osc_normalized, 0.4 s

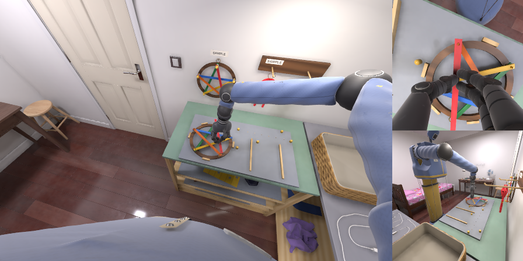R 701 22 102, 0 -1 -100, -32 95 -1, 0, tips 0 -10 176, 15 7 177, -15 7 178. Base. Camera 132 18 887, 60 17 -78, 27 -96 0

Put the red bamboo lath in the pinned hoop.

[-0.006, 0.008, -0.017, 0.000, 0.000, 0.000, 1.00, 0.000, 0.025, -0.013, 0.000, -0.019, -0.006, 0.000, -0.019, -0.006, 0.000, 0.001, 0.001]
